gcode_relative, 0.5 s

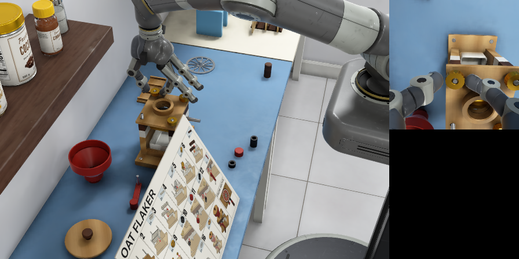R 649 28 172, 0 0 -100, -100 -8 0, 29, tips 0 -27 176, 30 122 159, 0 25 178, -30 125 157. Base. Camera 89 1090 1098, 28 -68 -67, -93 -38 -1

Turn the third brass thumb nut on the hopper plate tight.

G91 G1 X0.2 Y0.1 Z1.6 A-0.1 B0.0 C61.7 S29.9
M100 (index) 0.0 0.6 -1.3
